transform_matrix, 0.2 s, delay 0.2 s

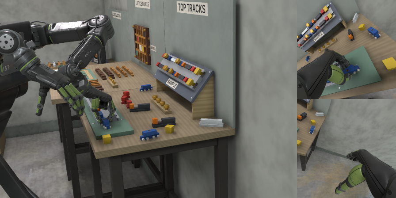R 501 -320 205, 0 1 -100, 96 29 0, 96, tips 15 -12 123, 21 106 124, 4 106 125, -13 107 122, -28 104 102. L 435 54 46, 2 2 -100, -69 -72 -3, 15, tips 15 -32 124, 24 -62 126, 7 -62 125, -10 -42 56, -22 -42 51. Base. Camera 1094 -1170 516, -35 89 -28, 94 35 -6
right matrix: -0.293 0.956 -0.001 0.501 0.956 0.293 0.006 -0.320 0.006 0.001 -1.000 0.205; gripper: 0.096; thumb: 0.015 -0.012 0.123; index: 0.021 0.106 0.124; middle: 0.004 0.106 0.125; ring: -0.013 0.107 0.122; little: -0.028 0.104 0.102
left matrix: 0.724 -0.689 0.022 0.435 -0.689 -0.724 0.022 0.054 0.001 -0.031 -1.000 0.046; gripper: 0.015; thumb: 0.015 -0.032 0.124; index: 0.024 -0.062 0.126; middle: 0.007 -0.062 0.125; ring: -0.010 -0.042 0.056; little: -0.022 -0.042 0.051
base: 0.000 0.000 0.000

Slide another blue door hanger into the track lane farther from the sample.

right matrix: -0.293 0.956 -0.001 0.501 0.956 0.293 0.007 -0.320 0.007 0.001 -1.000 0.205
left matrix: 0.736 -0.677 0.022 0.431 -0.677 -0.736 0.015 0.058 0.006 -0.026 -1.000 0.046; gripper: 0.000; thumb: 0.017 -0.053 0.116; index: 0.022 -0.052 0.122; middle: 0.005 -0.052 0.121; ring: -0.010 -0.042 0.057; little: -0.021 -0.041 0.051
